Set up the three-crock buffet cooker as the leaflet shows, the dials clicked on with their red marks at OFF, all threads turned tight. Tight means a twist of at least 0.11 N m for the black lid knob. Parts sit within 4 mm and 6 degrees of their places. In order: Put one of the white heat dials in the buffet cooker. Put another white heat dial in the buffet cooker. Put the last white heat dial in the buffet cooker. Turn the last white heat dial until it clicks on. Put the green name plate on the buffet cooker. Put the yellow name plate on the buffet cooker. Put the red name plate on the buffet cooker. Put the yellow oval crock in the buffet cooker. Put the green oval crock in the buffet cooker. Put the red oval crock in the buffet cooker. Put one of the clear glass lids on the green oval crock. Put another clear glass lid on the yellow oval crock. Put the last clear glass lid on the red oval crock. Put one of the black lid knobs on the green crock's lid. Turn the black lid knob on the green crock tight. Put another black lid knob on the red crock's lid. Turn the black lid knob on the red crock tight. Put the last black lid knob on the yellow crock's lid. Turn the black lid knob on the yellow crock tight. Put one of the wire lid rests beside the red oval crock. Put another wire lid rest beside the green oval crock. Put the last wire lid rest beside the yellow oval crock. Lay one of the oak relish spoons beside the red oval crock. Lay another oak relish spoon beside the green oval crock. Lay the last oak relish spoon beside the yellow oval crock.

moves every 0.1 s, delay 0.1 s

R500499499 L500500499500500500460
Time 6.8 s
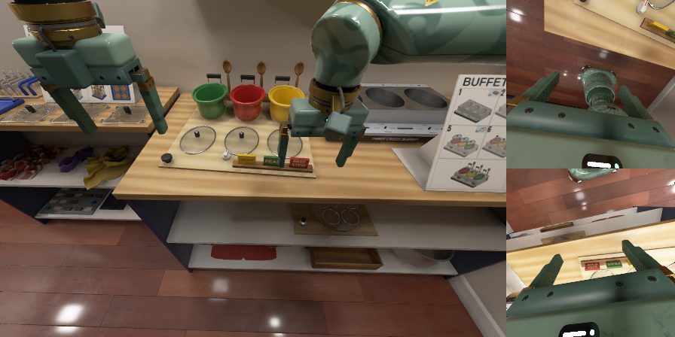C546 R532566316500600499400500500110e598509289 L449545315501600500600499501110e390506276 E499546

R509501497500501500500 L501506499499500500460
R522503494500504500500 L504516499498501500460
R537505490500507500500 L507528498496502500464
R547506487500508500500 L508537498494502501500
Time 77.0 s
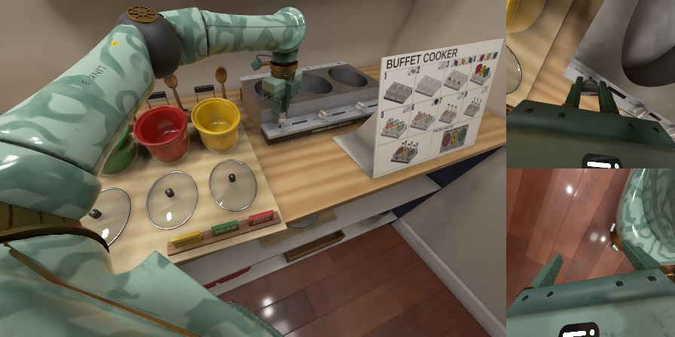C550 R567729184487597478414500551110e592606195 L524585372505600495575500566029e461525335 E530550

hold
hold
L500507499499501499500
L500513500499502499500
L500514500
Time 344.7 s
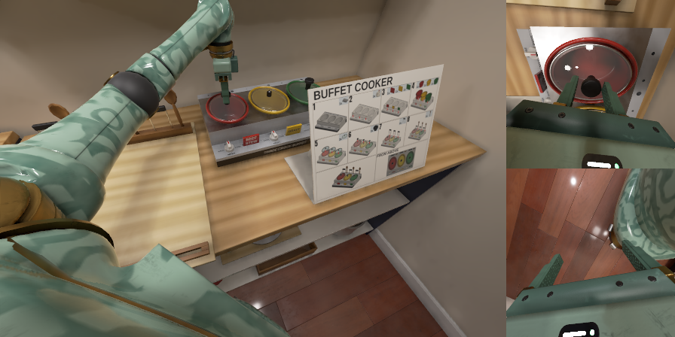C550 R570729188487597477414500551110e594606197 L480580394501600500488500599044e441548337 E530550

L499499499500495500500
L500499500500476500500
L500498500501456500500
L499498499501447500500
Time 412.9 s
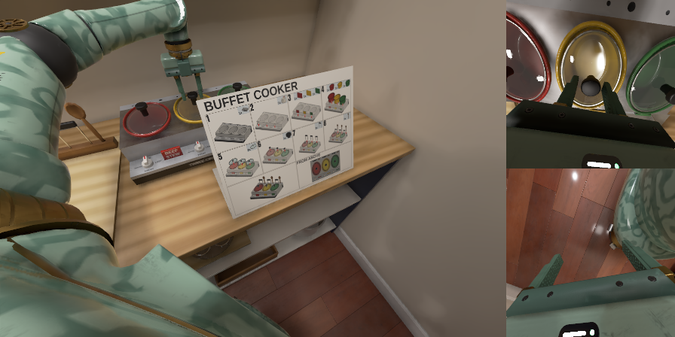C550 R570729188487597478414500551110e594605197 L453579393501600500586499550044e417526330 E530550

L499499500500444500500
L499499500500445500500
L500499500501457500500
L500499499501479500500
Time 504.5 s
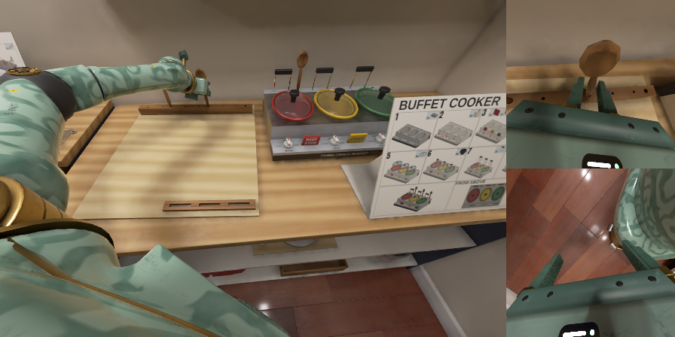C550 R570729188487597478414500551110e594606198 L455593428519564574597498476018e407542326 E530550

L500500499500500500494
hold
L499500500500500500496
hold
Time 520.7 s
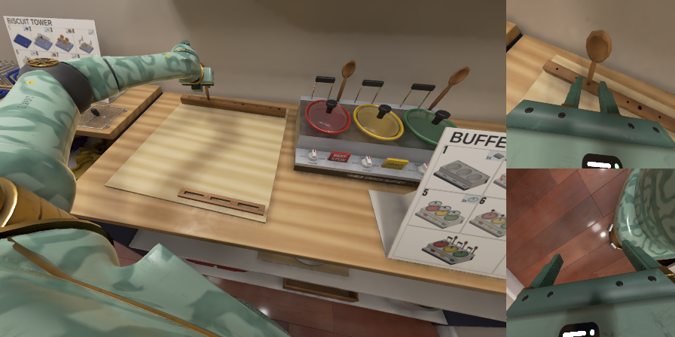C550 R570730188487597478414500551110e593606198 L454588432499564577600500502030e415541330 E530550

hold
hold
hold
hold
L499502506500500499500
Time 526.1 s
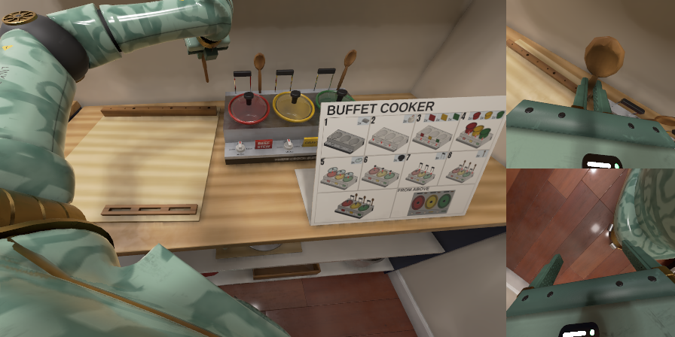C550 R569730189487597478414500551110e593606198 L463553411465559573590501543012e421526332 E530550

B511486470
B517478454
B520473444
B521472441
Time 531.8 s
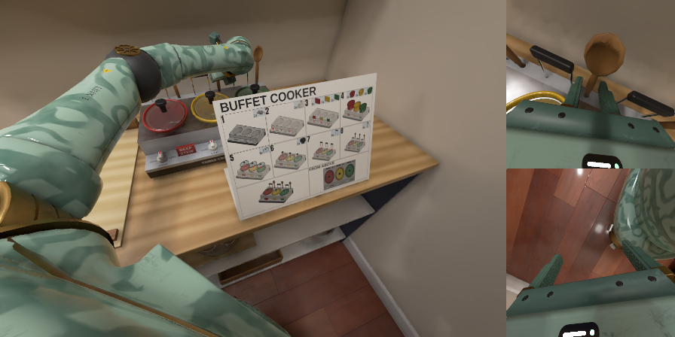C550 R570729188487597478414500551110e593606198 L469579429456559568583499556031e446538338 E530550

L507488477
L501487469
L487491465499500499500
L472497466497500499500
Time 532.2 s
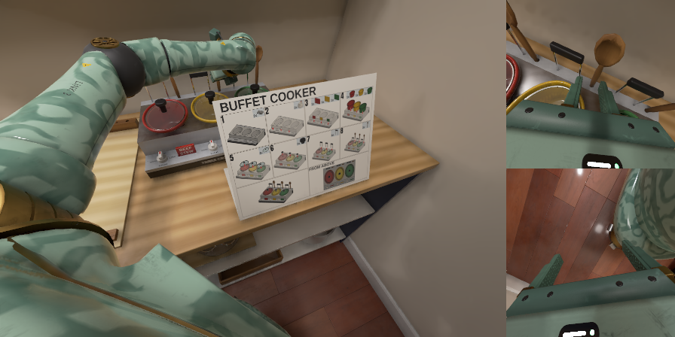C550 R570729188487597478414500551110e593606198 L469575417456559568583498555031e435535337 E530550

L461500467497499499500e451495487
L458502467497499499500e451496483
L457502471497500499500
L453502478497499499500
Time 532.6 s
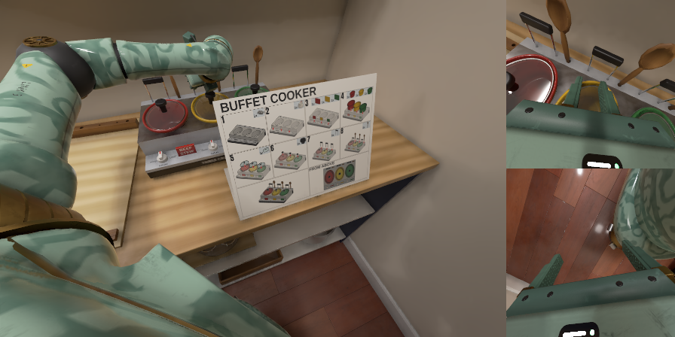C550 R570730189487597478414500551110e593606198 L452575404458562566584499555031e414534330 E530550

L457502493497499499500
L466501509
L478500517
L488500515
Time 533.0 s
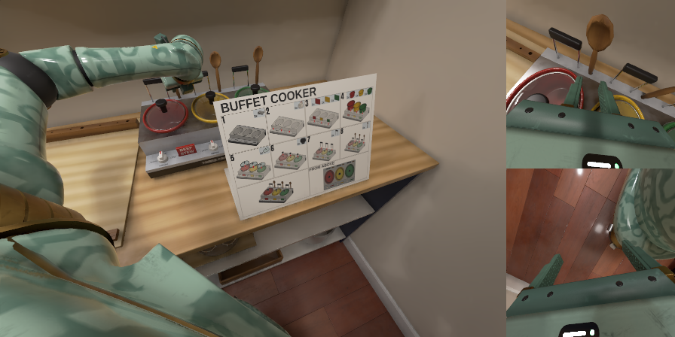C550 R570730188487597478414500551110e593606198 L437576406458564564583499555031e405535325 E530550

L494500509
hold
L499499500500500500500
hold
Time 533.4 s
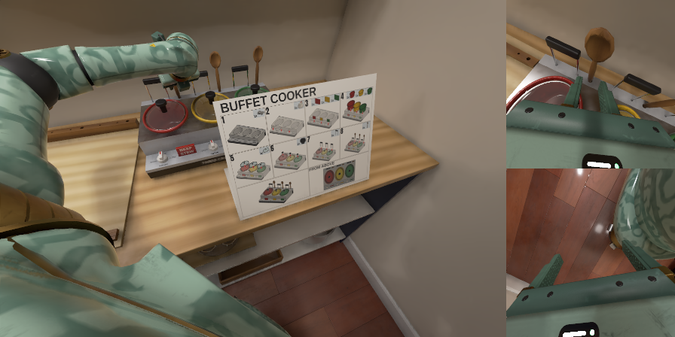C550 R570730188487597478414500551110e593606198 L436576408458564564583500555031e405536325 E530550

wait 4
L501500500
hold
hold
hold
L496502505
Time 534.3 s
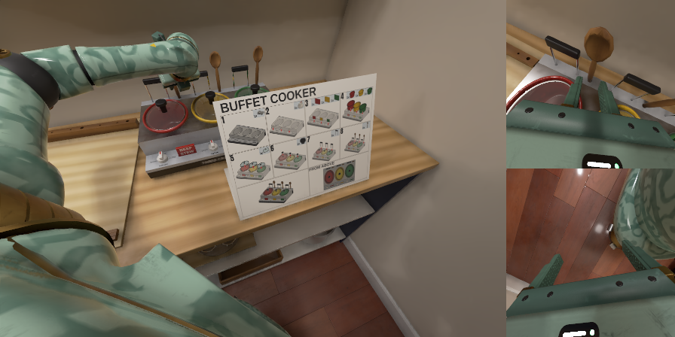C550 R570730188487597478414500551110e593606198 L436576409458564564583500556031e405536325 E530550

L493505511500500499500
L490507515
L489507516500501499500
L490506512
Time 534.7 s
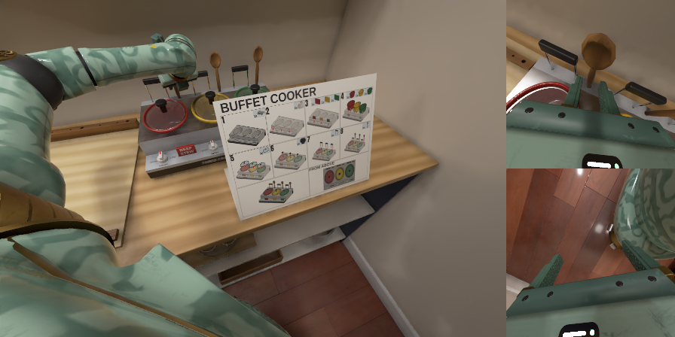C550 R570730188487597478414500551110e593606198 L432579414459565564583499555031e407537326 E530550

L493503508
L497501504
L499500501500500500500
hold
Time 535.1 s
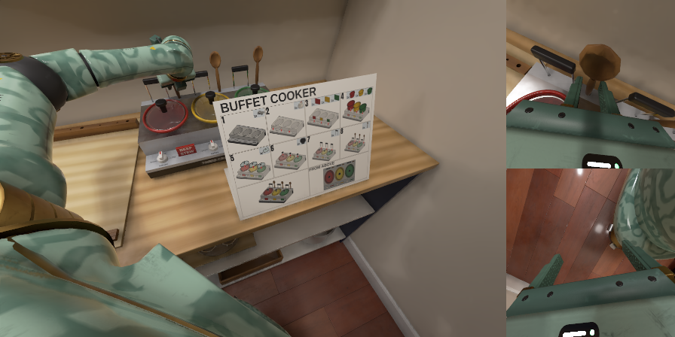C550 R570730188487597478414500551110e593606198 L430580417459565564583498555031e407537326 E530550

hold
L500499500500500500494
hold
L500499499500500500494
hold
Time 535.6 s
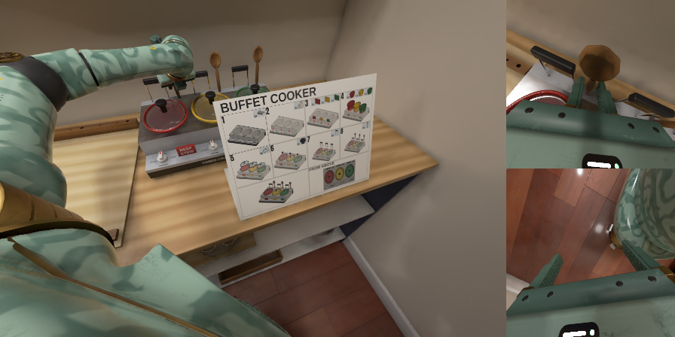C550 R570730188487597478414500551110e593606198 L431580417459565564583499555018e407537326 E530550

L500500500500500500494
L500500500
L499500499500500500496
L499500499
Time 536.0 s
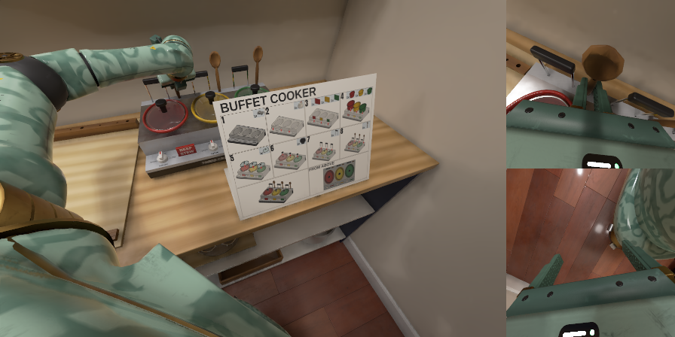C550 R570730188487597478414500551110e593606198 L431580417459565564584498555012e407537326 E530550

L499500499500500500496
hold
hold
hold
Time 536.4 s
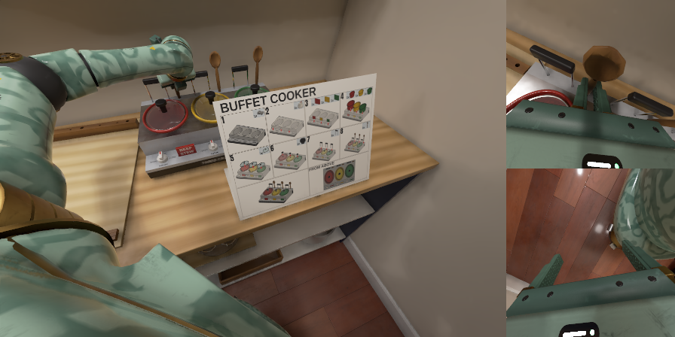C550 R570730188487597478414500551110e593606198 L431580417460565564584498555012e407537326 E530550

L499498500499499500500
L499497501499499499500
hold
L500499501500500499500
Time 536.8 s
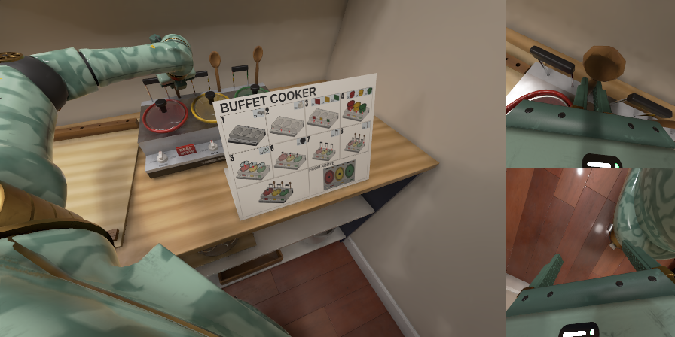C550 R570730188487597478414500551110e593606198 L431579417460566563583497556012e407537326 E530550

L500501500
L500503500
hold
hold
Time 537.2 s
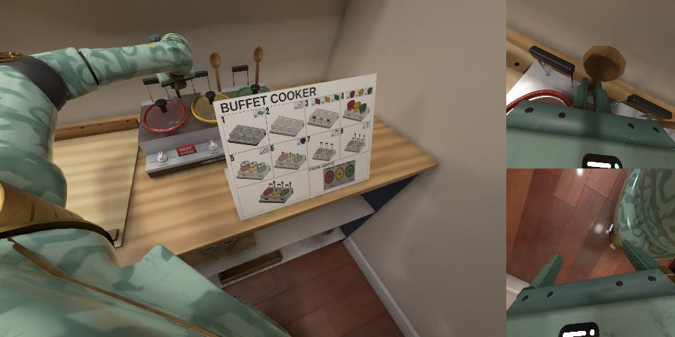C550 R570730189487597478414500551110e593606198 L431580418460566564583497556012e407537327 E530550

L500501500500500500519
hold
hold
hold
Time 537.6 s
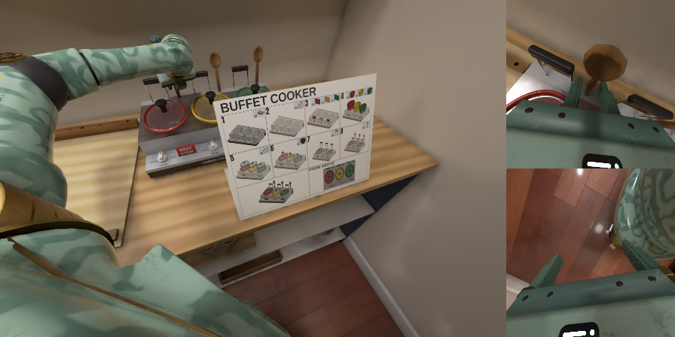C550 R570730188487597478414500551110e593606198 L431580418460566563583497556031e408537326 E530550

L501498498
L506494491
L512488483
L519480478498500499500e497491498
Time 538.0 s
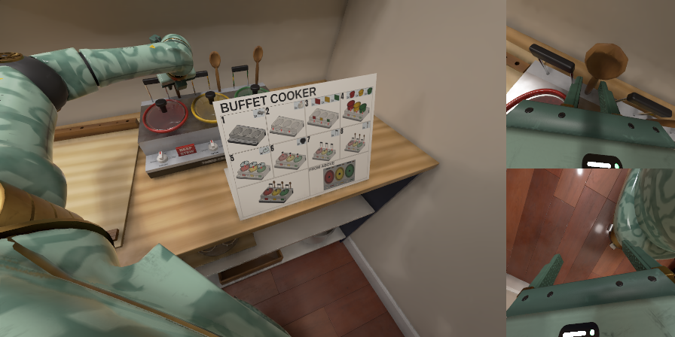C550 R570730188487597478414500551110e593606198 L433579415460566564583497555031e406537326 E530550

L526474476496500497500e504486502
L532469480493500496500
L535466486491499495500
L536465488490499495500
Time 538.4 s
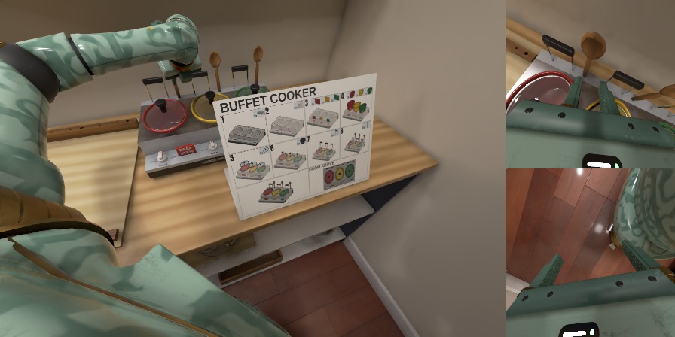C550 R570730189487597478414500551110e593606198 L444567406464572559583497555031e410530328 E530550

L537464488490500495500
L537463488490500495500
L535464488491500494500
L530469489492500495500
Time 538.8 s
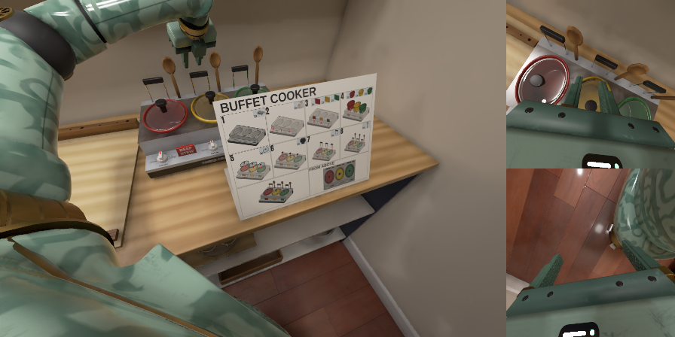C550 R570730188487597478414500551110e593606198 L460552401469582548583499555031e422521331 E530550

L524475491493500496500
L518482494495500497500
L511489496497500499500
L505494498
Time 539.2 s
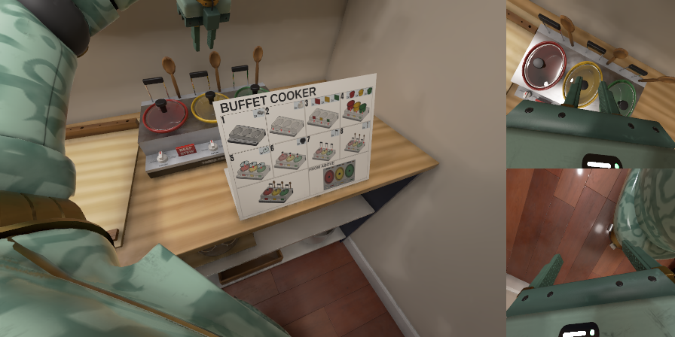C550 R570730188487597478414500551110e593606198 L469543398474588540583500555031e430515332 E530550

hold
hold
L499500500500500499500
hold
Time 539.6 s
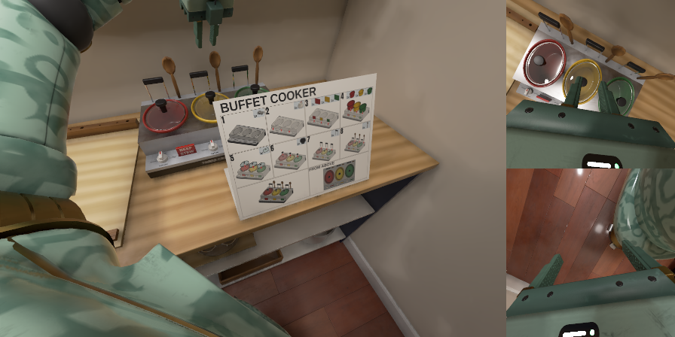C550 R570730188487597478414500551110e593606198 L470542397474588539583500555031e431515332 E530550

hold
hold
L496508507503502502500
L491518516505504503500
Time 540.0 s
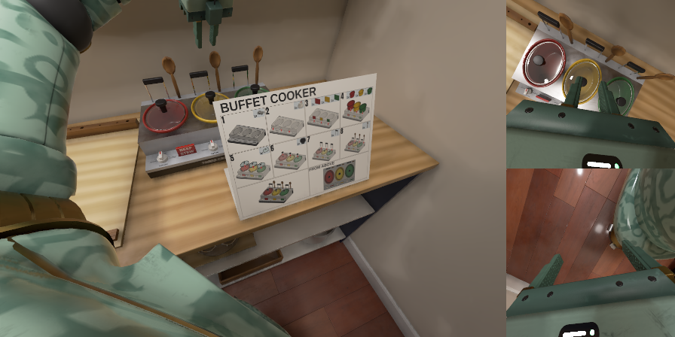C550 R570730189487597478414500551110e593606198 L470542398474588540584500555031e430516332 E530550

L487528524508507504500
L484533528510509504500
L486529525509508504500
L489522520507507503500
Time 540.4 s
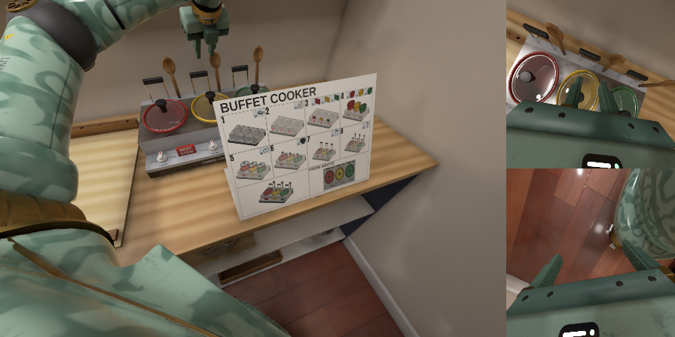C550 R570730188487597478414500551110e593606198 L464555408474581552589499546031e425526333 E530550

L495511510505504502500
hold
hold
hold
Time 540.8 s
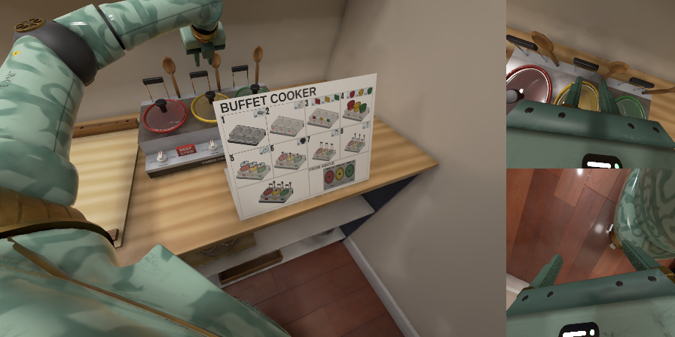C550 R570730188487597478414500551110e593606198 L462559412474578558591498542031e423528333 E530550

L500500500 B500500499
B503499489
B506498472
B510497456
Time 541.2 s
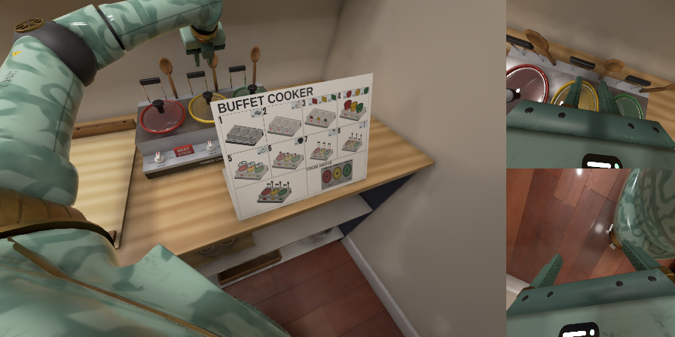C550 R571729189487597478414500551110e594606198 L462559412475578558591498542031e423528333 E530550

B512497446
B512497446
B510497453
B507498468
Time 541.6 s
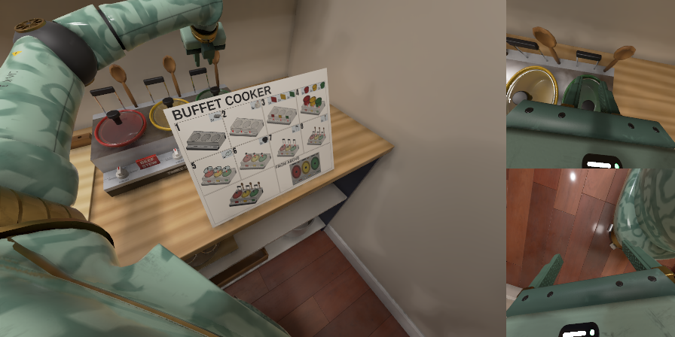C550 R570730188487597477414500551110e593606198 L462559412474578558591498542031e423528333 E530550

B504499484
hold
hold
hold
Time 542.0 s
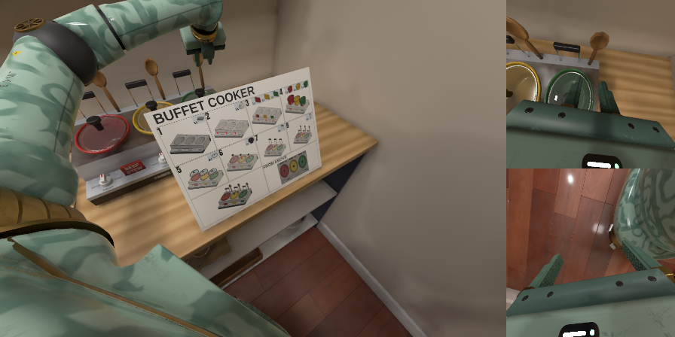C550 R570730188487597478414500551110e593606198 L462559412474578558591498542031e423528333 E530550

hold
hold
hold
L496507506502502501500
L493515513505504502500
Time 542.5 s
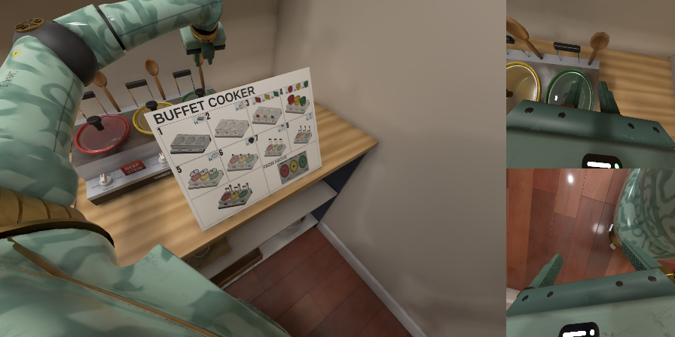C550 R570730189487597478414500551110e593606198 L462559413475577558591498542031e423529333 E530550

L489523519507506503500
L487526522508507504500
L487525522508507504500
L489522519507507504500
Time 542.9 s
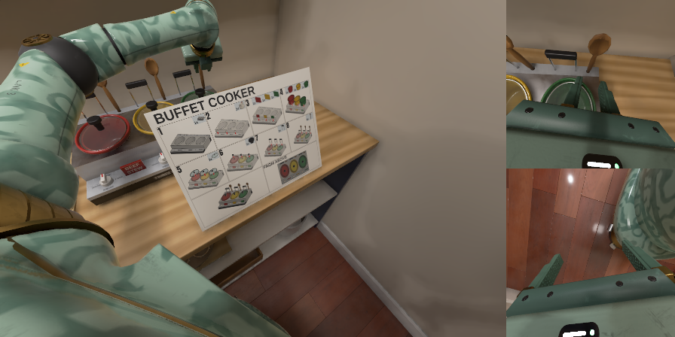C550 R570730188487597478414500551110e593606198 L458569421476570567594499534031e420535333 E530550

L492516513505505503500
L495509507504503501500
L498504503
L500501501501501500500
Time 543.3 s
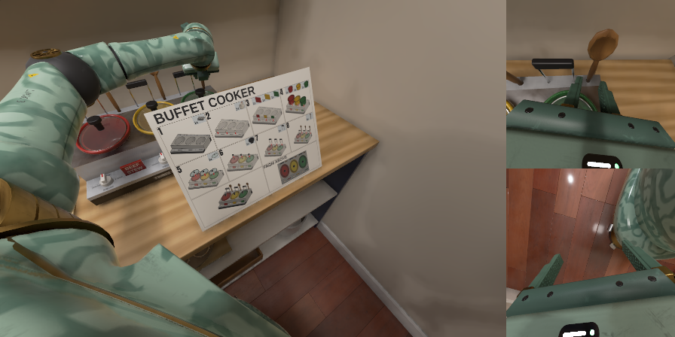C550 R570730188487597478414500551110e593606198 L455575426478564573596500528031e418538332 E530550

hold
hold
hold
L498502506500500499500
L496504513
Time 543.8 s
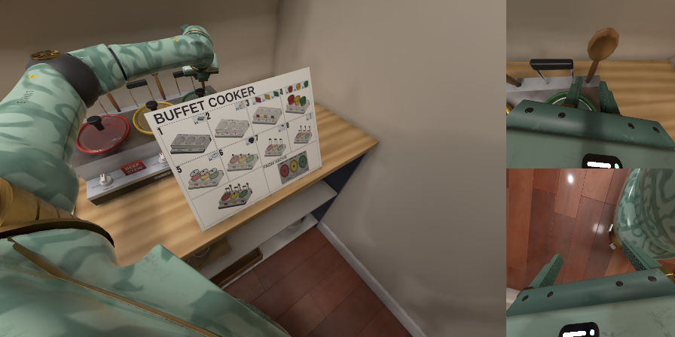C550 R570730188487597478414500551110e593606198 L455576427479564574596500528031e419538332 E530550

L495506517500500499500
L494507518500500499500
L495506515
L497504510
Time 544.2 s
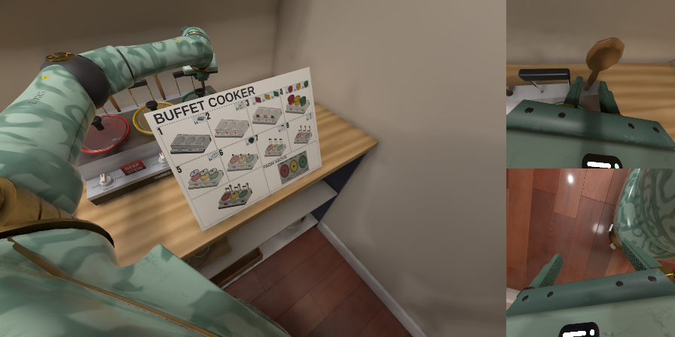C550 R570730188487597478414500551110e593606198 L453579434480565573596498528031e424540334 E530550

hold
L499499501
hold
hold
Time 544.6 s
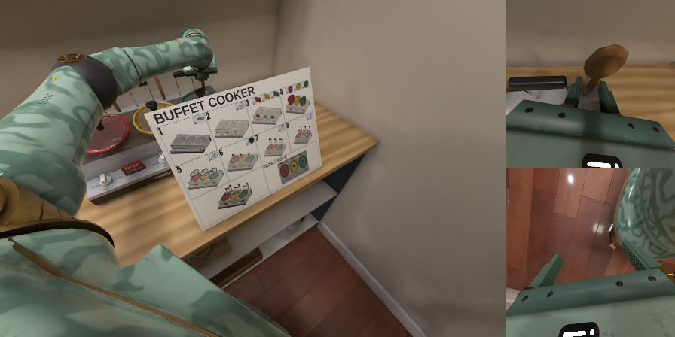C550 R570730188487597478414500551110e593606198 L452580436480565573596498528031e425540335 E530550

L500500500500500500494
hold
L500499499500500500494
L500499499
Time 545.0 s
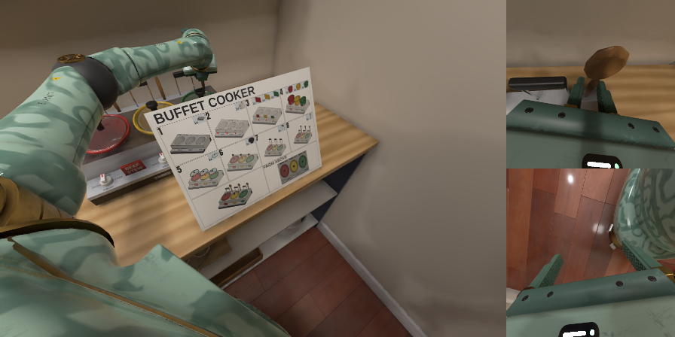C550 R570730188487597478414500551110e593606198 L452580436480565573596498528018e425540334 E530550

L500499500500500500494
hold
L500500499500500500496
hold
